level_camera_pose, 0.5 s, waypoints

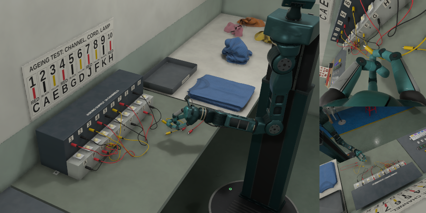R 72 1110 1612, -90 44 6, 45 89 6, 13, tips 0 29 106, 8 4 150, -7 4 150. Base. Camera 2009, 1 53 84, 100 -3 0
R518778653410544506545589506013t500500500i500500500m500500500 B500500500

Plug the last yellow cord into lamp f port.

R488782657441577523570564467001i492496496m511493493
